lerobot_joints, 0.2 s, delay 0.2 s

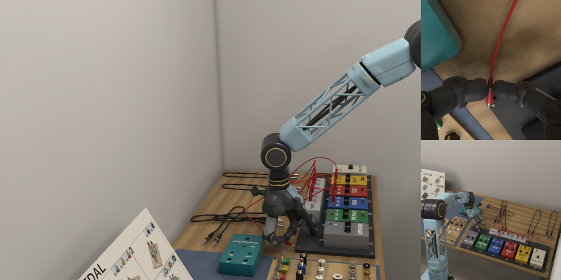R joints -27 26 -11 106 -1 53 128, 650 162 24, -4 -11 -99, -37 -92 12, 3, tips 0 -14 158, 30 103 173, 0 12 160, -30 98 175. Torso joints 319. Base. Camera 241 1500 722, 41 -87 -27, -91 -41 -5
{"j1.pos": -26.8, "j2.pos": 26.1, "j3.pos": -11.3, "j4.pos": 105.6, "j5.pos": -0.8, "j6.pos": 52.6, "j7.pos": 128.5, "grip.pos": 2, "thumb_x.pos": 0.0, "thumb_y.pos": -14.5, "thumb_z.pos": 157.5, "index_x.pos": 30.3, "index_y.pos": 103.0, "index_z.pos": 173.4, "middle_x.pos": 0.0, "middle_y.pos": 11.8, "middle_z.pos": 159.7, "ring_x.pos": -30.3, "ring_y.pos": 97.7, "ring_z.pos": 175.4, "t1.pos": 319.4, "forward.pos": 0.0, "left.pos": 0.0, "turn_left.pos": 0.0}

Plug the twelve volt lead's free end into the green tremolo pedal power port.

{"j1.pos": -26.7, "j2.pos": 27.0, "j3.pos": -11.3, "j4.pos": 106.3, "j5.pos": -0.6, "j6.pos": 50.9, "j7.pos": 128.4, "grip.pos": 1, "thumb_x.pos": 0.0, "thumb_y.pos": -14.5, "thumb_z.pos": 157.6, "index_x.pos": 30.3, "index_y.pos": 103.3, "index_z.pos": 172.8, "middle_x.pos": 0.0, "middle_y.pos": 11.8, "middle_z.pos": 159.7, "ring_x.pos": -30.3, "ring_y.pos": 97.9, "ring_z.pos": 175.5, "t1.pos": 319.3, "forward.pos": 0.0, "left.pos": 0.0, "turn_left.pos": 0.0}
